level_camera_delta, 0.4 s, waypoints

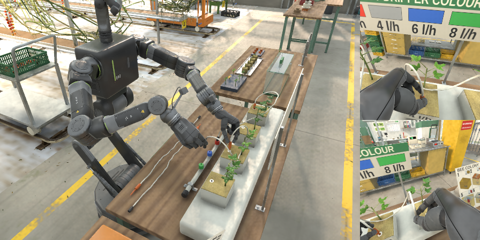R 82 640 810, 59 76 27, 42 0 -91, 0, tips 15 39 125, 16 56 127, 6 44 68, -10 41 60, -22 40 55. L 209 726 923, -3 77 -64, -100 1 5, 2, tips 15 -34 125, 16 -60 125, 6 -43 73, -10 -40 64, -21 -39 58. Base. Camera 917, -1 56 83, 100 1 0

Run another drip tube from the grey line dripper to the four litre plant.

R501501499500500500501t501510497i502489497m500500500r500500500l500500500 L500501499500500500502t500501500i500499500m500499502r500500502l500500501 B500500500
